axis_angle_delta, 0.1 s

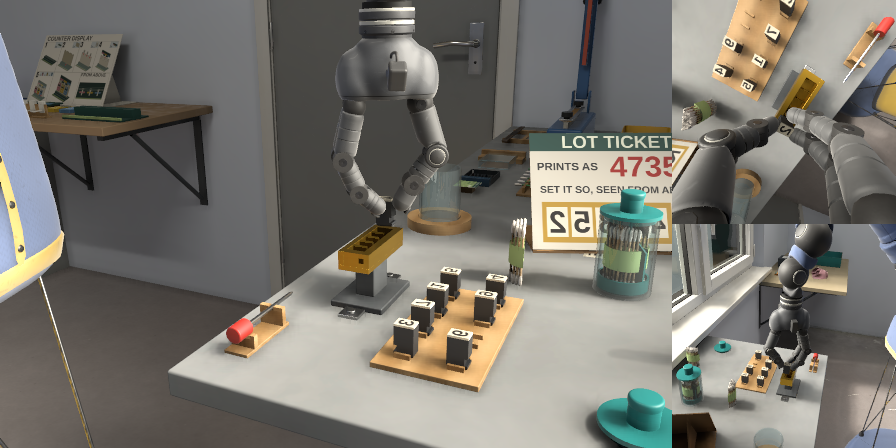R 609 124 118, 0 0 -100, -99 -16 0, 11, tips 0 -18 176, 15 13 177, -15 18 179. Camera 669 -583 311, -16 94 -31, 99 16 -2

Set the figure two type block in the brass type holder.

position: -0.3 0.3 -0.2; rotation: 0.09 0.82 0.57 2.2; gripper: 0.0; thumb: 0.0 0.3 -0.1; index: 0.0 0.0 0.0; middle: 0.0 -0.6 -0.2
